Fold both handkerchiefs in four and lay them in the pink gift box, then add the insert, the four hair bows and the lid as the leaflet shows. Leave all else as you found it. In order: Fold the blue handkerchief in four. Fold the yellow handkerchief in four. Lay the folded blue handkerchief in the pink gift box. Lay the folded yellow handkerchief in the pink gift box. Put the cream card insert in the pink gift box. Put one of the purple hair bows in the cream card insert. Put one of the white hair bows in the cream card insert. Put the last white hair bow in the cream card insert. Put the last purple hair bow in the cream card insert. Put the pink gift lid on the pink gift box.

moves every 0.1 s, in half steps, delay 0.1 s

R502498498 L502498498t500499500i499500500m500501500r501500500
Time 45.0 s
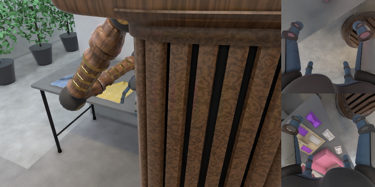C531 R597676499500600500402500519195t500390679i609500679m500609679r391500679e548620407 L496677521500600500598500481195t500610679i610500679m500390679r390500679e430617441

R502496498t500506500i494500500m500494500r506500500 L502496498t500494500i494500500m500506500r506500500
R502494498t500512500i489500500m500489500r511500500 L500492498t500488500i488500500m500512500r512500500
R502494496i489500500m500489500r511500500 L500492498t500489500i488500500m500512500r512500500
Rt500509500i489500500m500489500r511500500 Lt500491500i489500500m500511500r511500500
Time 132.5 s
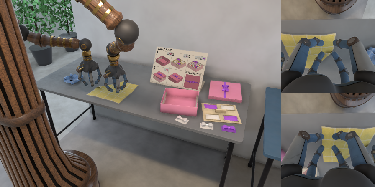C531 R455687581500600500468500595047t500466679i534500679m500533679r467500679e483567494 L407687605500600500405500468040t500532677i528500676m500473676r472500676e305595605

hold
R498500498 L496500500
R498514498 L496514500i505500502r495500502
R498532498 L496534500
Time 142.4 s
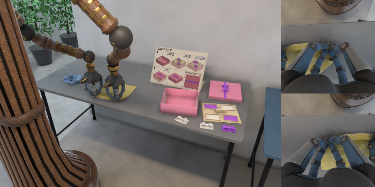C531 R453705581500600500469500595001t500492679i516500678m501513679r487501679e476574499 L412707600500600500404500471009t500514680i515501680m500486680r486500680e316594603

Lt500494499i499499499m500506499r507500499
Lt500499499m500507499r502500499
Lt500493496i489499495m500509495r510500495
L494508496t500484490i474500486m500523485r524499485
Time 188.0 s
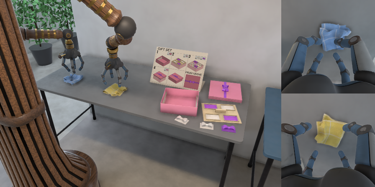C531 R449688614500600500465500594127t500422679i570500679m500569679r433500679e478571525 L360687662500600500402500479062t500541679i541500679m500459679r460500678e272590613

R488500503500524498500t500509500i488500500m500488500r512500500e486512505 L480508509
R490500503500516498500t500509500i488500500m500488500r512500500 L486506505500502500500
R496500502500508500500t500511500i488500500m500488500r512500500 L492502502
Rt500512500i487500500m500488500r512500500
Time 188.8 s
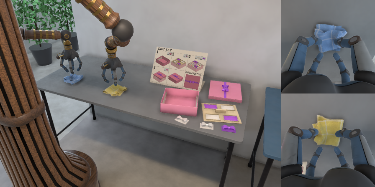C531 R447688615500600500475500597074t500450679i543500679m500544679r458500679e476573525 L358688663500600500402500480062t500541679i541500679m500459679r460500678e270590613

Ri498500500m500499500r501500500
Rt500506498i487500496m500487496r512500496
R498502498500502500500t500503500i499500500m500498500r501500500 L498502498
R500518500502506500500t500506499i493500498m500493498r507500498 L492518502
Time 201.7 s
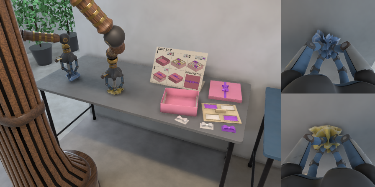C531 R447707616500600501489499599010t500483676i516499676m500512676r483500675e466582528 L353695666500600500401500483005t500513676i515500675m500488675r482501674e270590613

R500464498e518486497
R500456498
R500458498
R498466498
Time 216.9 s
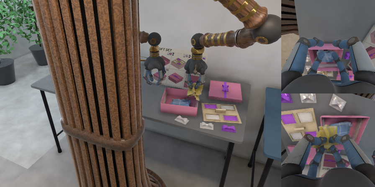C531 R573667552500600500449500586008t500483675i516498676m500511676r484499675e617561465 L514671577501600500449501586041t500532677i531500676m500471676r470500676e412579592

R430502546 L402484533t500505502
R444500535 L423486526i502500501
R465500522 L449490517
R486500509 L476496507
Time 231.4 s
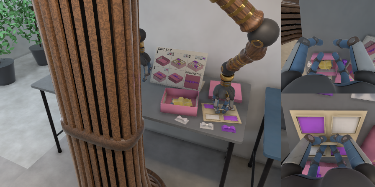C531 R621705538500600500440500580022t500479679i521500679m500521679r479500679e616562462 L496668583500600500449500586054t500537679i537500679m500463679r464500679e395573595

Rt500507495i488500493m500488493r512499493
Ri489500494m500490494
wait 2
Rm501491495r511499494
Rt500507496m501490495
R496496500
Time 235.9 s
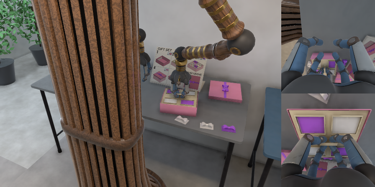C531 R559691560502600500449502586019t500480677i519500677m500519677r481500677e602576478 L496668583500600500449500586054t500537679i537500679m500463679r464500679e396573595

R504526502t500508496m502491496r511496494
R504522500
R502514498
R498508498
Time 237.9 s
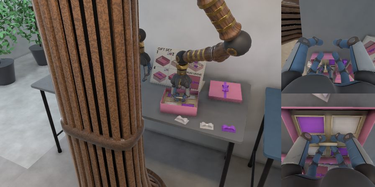C531 R560696561501600499449502586032t500474677i525500677m500525677r474500678e600577479 L496668583500600500449500586054t500537679i537500679m500463679r464500679e396573595

Rt500498501r498500501
Ri502500501
Rm500501501
hold
Rr499500500
R500500498
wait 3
R500472498m500501500
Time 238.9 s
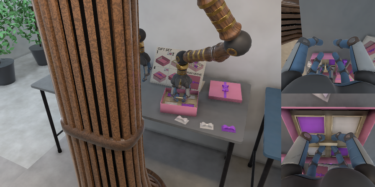C531 R561696561501600499449501586037t500472679i528500679m500528679r471500679e600577479 L496668583500600500449500586054t500537679i537500679m500463679r464500679e396573595

R500446500500498500500t500497500i503500500m500504500r497500500
R502436508500492500500t500492500i509500500m500509500r492500500
R503442516500486500500i508500500m500508500
R507464528500476502500
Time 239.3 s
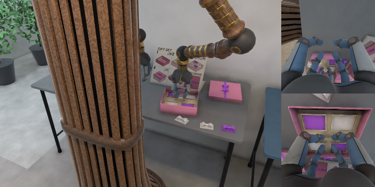C531 R561684563502600500444501583050t500465679i534500679m500535679r466500679e606573479 L496668583500600500449500586054t500537679i537500679m500463679r464500679e396573595

R510486541498468502500m500502500
R512496545498464502500
R510498545500462502500
R510498543500462502500
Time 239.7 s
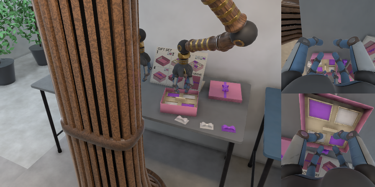C531 R563683571500600498426501568053t500464679i537500679m500537679r464500679e609567490 L496668584500600500449500586054t500537679i537500679m500463679r464500679e396573595

R510496543500464502500
R512496543500464502500
R512498543500464502500
R510498543500464502500e499476558
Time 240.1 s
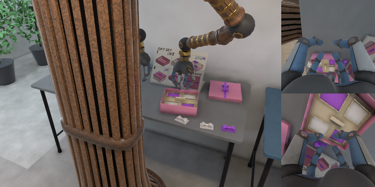C531 R566682581499600498410500544053t500464679i537500679m500537679r464500679e609563502 L496668583500600500449500586054t500537679i537500679m500463679r464500679e395573595

R512496543500464502500
R512496543500464502500
R510496543500464502500
R510496543500464502500
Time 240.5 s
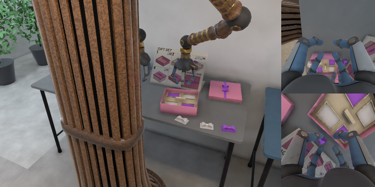C531 R569682591498600496401499517053t500464679i537500679m500537679r464500679e608558513 L496668584500600500449500586054t500537679i537500679m500463679r464500679e395573595

R512496543500464502500
R512498543500464502500
R510498541500464502500
R508504534500462500500
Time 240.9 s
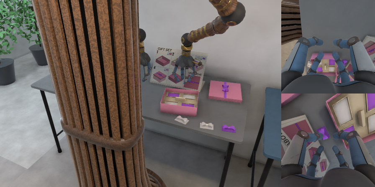C531 R571682601497600495401497489053t500464679i537500679m500537679r464500679e604555523 L496668584500600500449500586054t500537679i537500679m500463679r464500679e395573595

R507512528500462500500e472494541
R503524518502464502500e470502533
R502534506502468502500
R500540498500478500500
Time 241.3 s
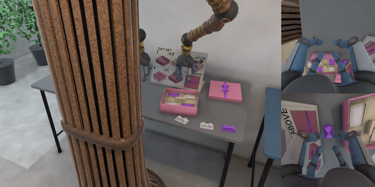C531 R573686607498600494408495461053t500464679i537500679m500537679r464500679e598555530 L496668584500600500449500586054t500537679i537500679m500463679r464500679e395573595

R500538496500488500500
R498522498
R500506498
hold
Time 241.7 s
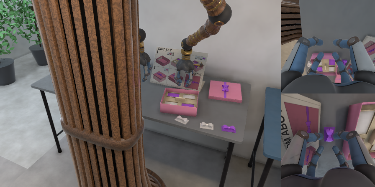C531 R573693607498600493411495454053t500464679i537500679m500537679r464500679e594558531 L496668584500600500449500586054t500537679i537500679m500463679r464500679e395573595

hold
hold
R497514490506500498500
R495530484510500497500
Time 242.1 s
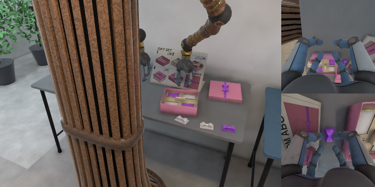C531 R573693607498600494411496454053t500464679i537500679m500537679r464500679e595559530 L496668584500600500449500586054t500537679i537500679m500463679r464500679e395573595

R495538484510500497500
R497538490
R496536492502500498500
R498528496e475514513
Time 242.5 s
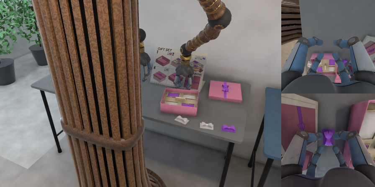C531 R572702604500600499411499454053t500464679i537500679m500537679r464500679e591564527 L496668583500600500449500586054t500537679i537500679m500463679r464500679e395573595

R500516498
hold
hold
Rt500502500i497500500m500497500r502500500
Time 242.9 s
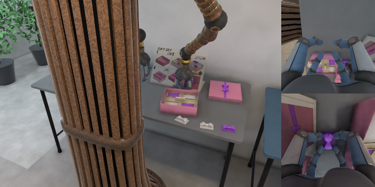C531 R572706604500600500411500454053t500464679i537500679m500537679r464500679e590565528 L496668584500600500449500586054t500537679i537500679m500463679r464500679e395573595

Rt500508500i492500500m500492500r508500500
Rt500509500i491500500m500491500r509500500
Rt500502500i497500499m500497499r503500499
Rt500502499i495499498m500496498r504500498
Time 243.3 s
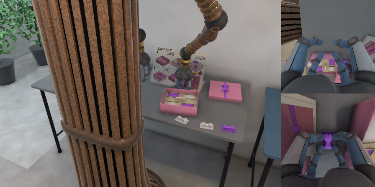C531 R572705604500600500411500454041t500469679i532501680m500530679r470500679e590565528 L496668584500600500449500586054t500537679i537500679m500463679r464500679e395573595

Rt500503499i495499498m500496499r503500499
Rm500496499
hold
hold
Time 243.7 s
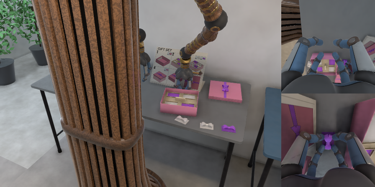C531 R572706604500600500411500454039t500470679i531501679m500528678r471500678e590565528 L496668584500600500449500586054t500537679i537500679m500463679r464500679e395573595

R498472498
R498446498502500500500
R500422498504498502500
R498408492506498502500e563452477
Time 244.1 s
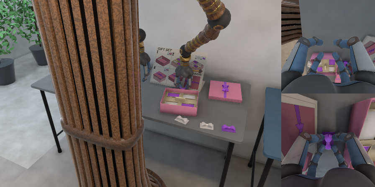C531 R572695604500600501411501453036t500471679i528501678m501527678r472499678e598560525 L496668584500600500449500586054t500537679i537500679m500463679r464500679e395573595

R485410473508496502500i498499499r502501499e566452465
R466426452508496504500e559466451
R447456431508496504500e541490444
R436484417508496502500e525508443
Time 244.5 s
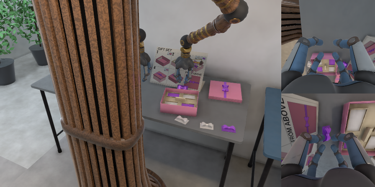C531 R567680597498600508412502452035t500472678i527500677m500526677r474500678e612552514 L496668583500600500449500586054t500537679i537500679m500463679r464500679e395573595

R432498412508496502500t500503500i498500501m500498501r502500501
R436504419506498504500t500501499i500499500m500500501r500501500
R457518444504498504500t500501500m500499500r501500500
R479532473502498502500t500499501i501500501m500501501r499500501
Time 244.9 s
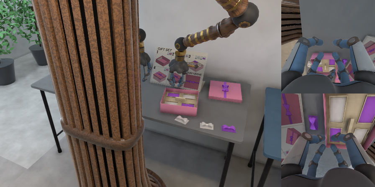C531 R553680580496599513413503450032t500474678i526500678m500526678r475500678e614557502 L496668583500600500449500586054t500537679i537500679m500463679r464500679e395573595

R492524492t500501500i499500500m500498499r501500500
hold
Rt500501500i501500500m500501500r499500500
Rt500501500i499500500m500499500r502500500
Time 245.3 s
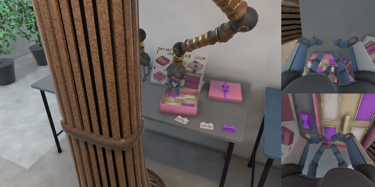C531 R552685578496599514414503449031t500474678i526500678m500525678r475500678e613558502 L496668584500600500449500586054t500537679i537500679m500463679r464500679e395573595

Rm500499500
Rt500500501i501500501m500501501r499500501
Rt500499500r499500500
R507492510498500500500t500498500i503500500m500503500r497500500
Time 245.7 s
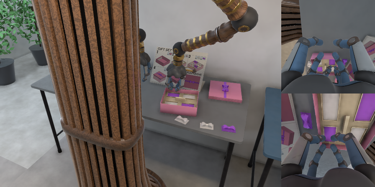C531 R552684578495599514414503449031t500475679i526500678m500525678r475500679e613558502 L496668583500600500449500586054t500537679i537500679m500463679r464500679e395573595

R517482527494502500500t500494500i506500500m500506500r494500500
R531482552490504499500t500490500i509500500m500510500r490500500
R544492572488504497500i509500501m500510501r490500501
R554496585486504497500t500494500
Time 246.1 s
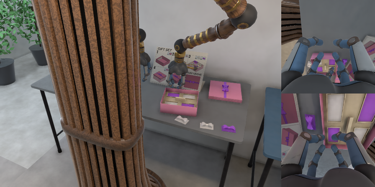C531 R559682588497600507413500451048t500466679i534500679m500534679r467500678e611554512 L496668583500600500449500586054t500537679i537500679m500463679r464500679e396573595

R554498587486504499500i503500500
R548512577486504499500m500501500
R539532560486504497500
R522546535490502497500
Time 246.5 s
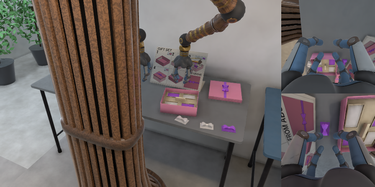C531 R569684604497600496411495454054t500463679i537500679m500537679r464500679e601555528 L496668584500600500449500586054t500537679i537500679m500463679r464500679e395573595

R507548510
R500534496
R502512494
R500502496
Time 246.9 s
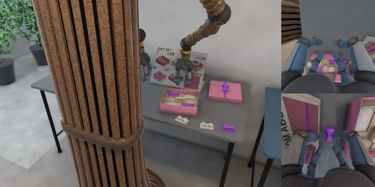C531 R571693607497600493411495454054t500463679i537500679m500537679r463500679e594559531 L496668584500600500449500586054t500537679i537500679m500463679r464500679e395573595

hold
hold
hold
R494514492500504498500
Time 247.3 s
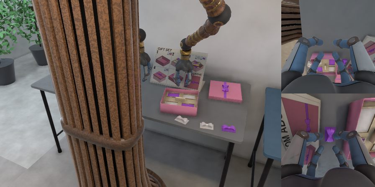C531 R571694607498600494411495455054t500463679i537500679m500537679r463500679e594559531 L496668584500600500449500586054t500537679i537500679m500463679r464500679e395573595

R491530484500508498500e478516507
R491538484
R497536490500502500500
R496536492
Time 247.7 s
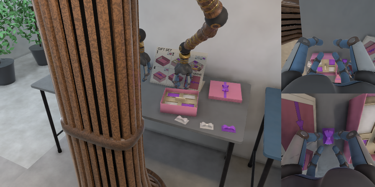C531 R570702604498600493409495458054t500463679i537500679m500537679r463500679e589563531 L496668584500600500449500586054t500537679i537500679m500463679r464500679e395573595

R498528496
R500516496
hold
hold
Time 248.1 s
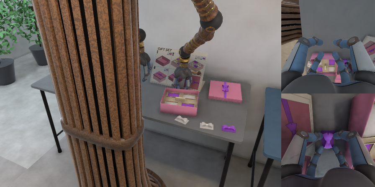C531 R570706604498600493409495458054t500463679i537500679m500537679r463500679e586565532 L496668584500600500449500586054t500537679i537500679m500463679r464500679e395573595

Rt500503500i497500500m500497500r504500500
Rt500508500i492500500m500491500r509500500
Rt500512500i488500500m500488500r511500500
Rt500502499i497500499m500496498r504500498
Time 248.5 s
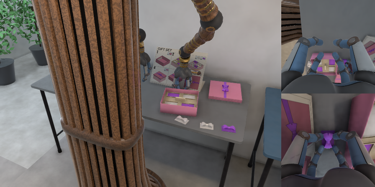C531 R570705604498600493409495458042t500470679i531500679m501532680r469499680e586565532 L496668584500600500449500586054t500537679i537500679m500463679r464500679e395573595

Rt500502499i496500499m499494498r506501498
Rt500503499i495500498m499493497r507501497
hold
hold
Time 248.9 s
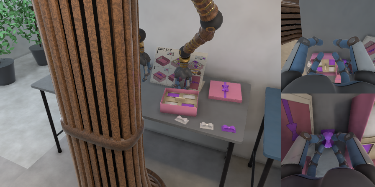C531 R570706604498600493409495458036t500473679i527500678m502529679r471498679e586565532 L496668584500600500449500586054t500537679i537500679m500463679r464500679e395573595

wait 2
Rt500500499i499500500m498496499r504502499
Rt500497500i503500500m498500499r500502499
Rt500494501i507500501m498504500r496502500
Rt500493501i508500501m498506500r494502500
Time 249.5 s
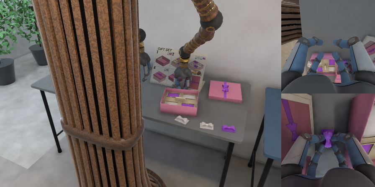C531 R570705604498600493409495458039t500471678i528500678m502530679r470499679e586565532 L496668584500600500449500586054t500537679i537500679m500463679r464500679e395573595

Rm498506500r494502500
hold
Rm500501500r499500500
hold
hold
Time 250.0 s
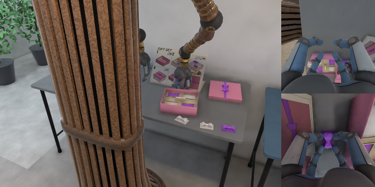C531 R570705604498600493409495458050t500466679i535500679m500535679r465500679e586565532 L496668584500600500449500586054t500537679i537500679m500463679r464500679e395573595

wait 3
R500498498t500498500i502500500m500502500r498500500
R502498496
R502498496500498500500
hold
hold
Rt500503500i496500500m500497500r503500500
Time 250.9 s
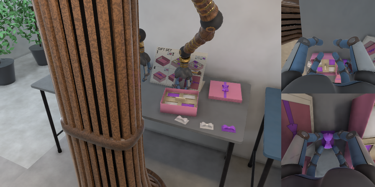C531 R570706604498600493410495457053t500464679i536500679m500536679r464500679e586565532 L496668584500600500449500586054t500537679i537500679m500463679r464500679e395573595

Rt500509500i491500500m500492500r509500500
Rt500504499i498500499m500497499r503500499
Rt500503499i496500499m500496499r504500499
Rt500503499i495500498m499495498r505500498
hold
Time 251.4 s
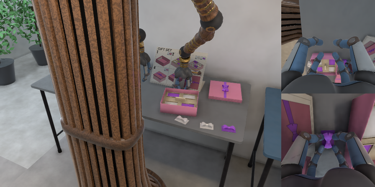C531 R570706604498600493410495457043t500469678i531500679m501532678r468500679e586565532 L496668584500600500449500586054t500537679i537500679m500463679r464500679e395573595

hold
hold
hold
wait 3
R500496496
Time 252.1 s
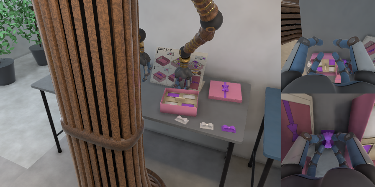C531 R570706604498600493410495457039t500472679i528500678m501530678r469499679e586565532 L496668584500600500449500586054t500537679i537500679m500463679r464500679e395573595

hold
hold
hold
R498486498
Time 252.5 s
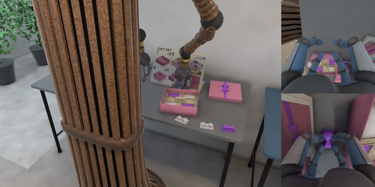C531 R570705604498600493410495457038t500472679i528500678m501530678r470499679e586565532 L496668584500600500449500586054t500537679i537500679m500463679r464500679e395573595

R498472496
R500468496
R500474496r503501499
R500484496e508490506
